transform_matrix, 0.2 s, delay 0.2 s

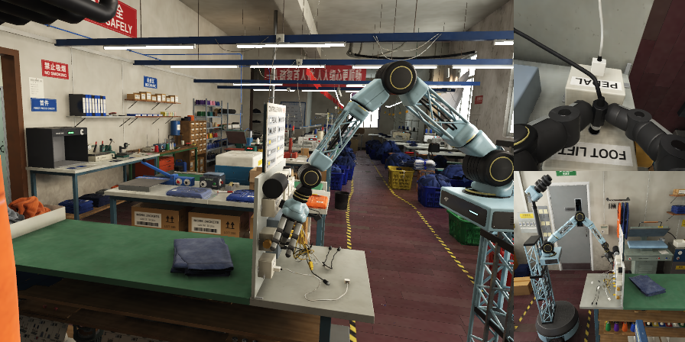R 825 37 215, 32 -3 -95, 9 100 0, 9, tips 0 -18 175, 30 95 176, 0 15 177, -30 108 170. Base. Camera 876 1412 702, 4 -99 -15, -100 -5 3
matrix: -0.944 0.088 0.319 0.825 0.083 0.996 -0.029 0.037 -0.320 -0.001 -0.947 0.215; gripper: 0.009; thumb: 0.000 -0.018 0.175; index: 0.030 0.095 0.176; middle: 0.000 0.015 0.177; ring: -0.030 0.108 0.170
base: 0.000 0.000 0.000

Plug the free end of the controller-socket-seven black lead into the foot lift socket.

matrix: -0.943 0.088 0.320 0.830 0.083 0.996 -0.029 0.035 -0.321 -0.001 -0.947 0.216; gripper: 0.000; thumb: 0.000 0.004 0.166; middle: 0.000 -0.017 0.160; ring: -0.030 0.109 0.170
